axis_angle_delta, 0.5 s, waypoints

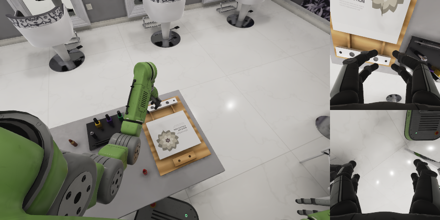R 269 -527 149, 0 0 -100, -1 100 0, 126, tips 18 -74 147, 18 74 147, -18 74 147, -18 -74 147. L 543 235 136, 0 1 -100, -77 64 0, 32, tips 18 24 146, 18 -24 146, -18 -24 146, -18 24 146. Base. Head 16 56. Camera 101 22 836, 53 16 -83, 28 -96 0

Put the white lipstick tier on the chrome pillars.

right position: -0.3 0.3 0.3; rotation: -0.56 -0.82 -0.06 0.2; index: 0.0 0.0 0.0; middle: 0.0 0.0 0.0; ring: 0.0 0.0 0.0
left position: -0.3 0.3 0.1; rotation: -0.54 -0.84 0.08 0.2; gripper: 3.2; thumb: 0.0 0.0 0.0; index: 0.0 -0.1 0.0; middle: 0.0 0.0 0.0; ring: 0.0 0.0 0.0
base: 1.3 -1.8 -2.5
